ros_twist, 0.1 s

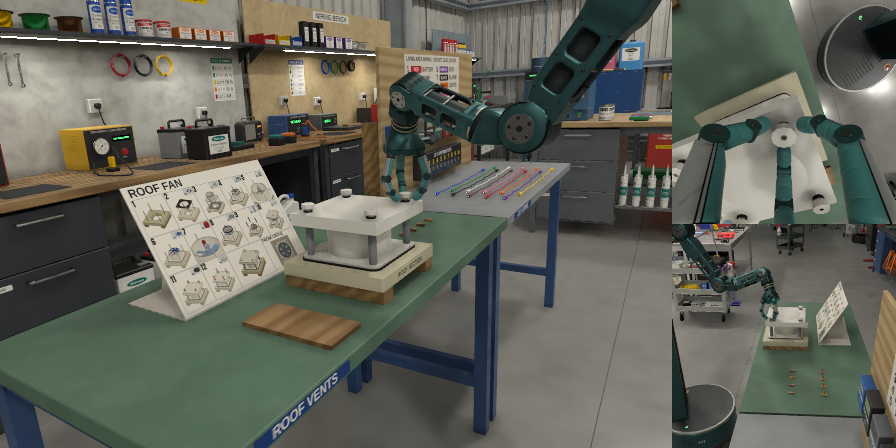R 485 -280 991, 0 0 -100, -28 96 1, 36, tips 0 -27 152, 22 13 152, -23 13 152. Base. Camera 382 878 1233, 22 -94 -26, -97 -21 -6

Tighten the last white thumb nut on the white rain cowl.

twist: {linear: {x: 0.006, y: 0.003, z: 0.003}, angular: {x: 0.03, y: -0.04, z: 1.72}}
gripper: {position: 0.034}
thumb: {thumb_x: 0.000, thumb_y: 0.027, thumb_z: 0.001}
index: {index_x: -0.027, index_y: -0.011, index_z: 0.000}
middle: {middle_x: 0.026, middle_y: -0.011, middle_z: 0.000}
cmd_vel: {linear: {x: 0.000, y: 0.000}, angular: {z: 0.00}}
